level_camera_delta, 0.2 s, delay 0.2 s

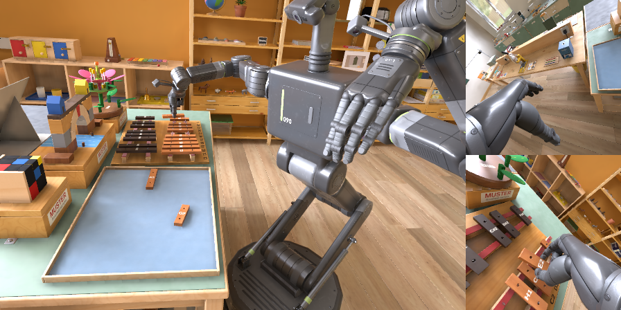R -253 475 1379, 0 100 0, -36 0 93, 10, tips 15 29 124, 16 64 126, 7 44 67, -10 42 60, -22 40 54. L 207 183 448, 0 100 0, 76 0 65, 96, tips 15 12 123, 21 -106 124, 4 -106 125, -13 -107 122, -28 -104 102. Base. Camera 586, 3 44 90, 100 -7 0

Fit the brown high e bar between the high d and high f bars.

R519523573501521500490t500505499i501495499m500500500r500499501l500500500 L500500500 B500500500
